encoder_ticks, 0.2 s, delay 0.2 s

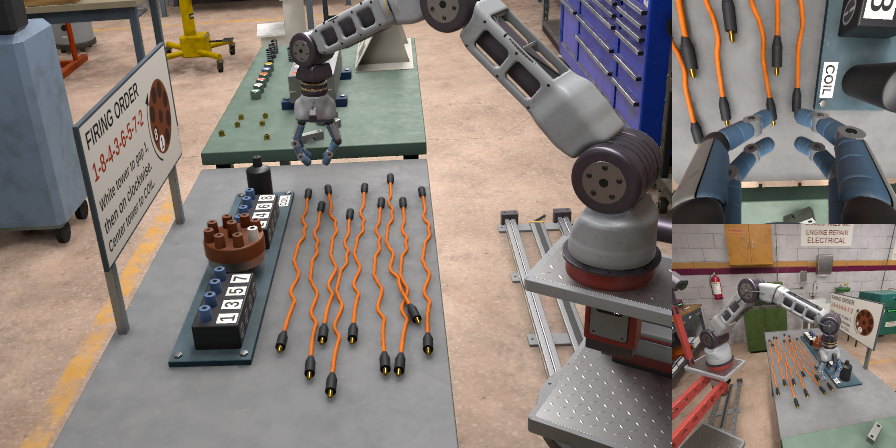R joints 93 43 72 2 63 -38, 289 -686 96, 3 -4 -100, 57 -82 5, 24, tips 18 -20 147, 18 20 146, -18 20 146, -18 -20 146. Torso joints 307. Base. Camera 1684 408 773, -72 -54 -43, -57 82 -8
3101,2540,2863,2071,2766,1615,24,18,-20,147,18,20,146,-18,20,146,-18,-20,146,307,0,0,2048

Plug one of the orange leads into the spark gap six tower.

3078,2576,2852,2053,2750,1655,24,18,-20,147,18,20,146,-18,20,146,-18,-20,146,307,0,0,2048
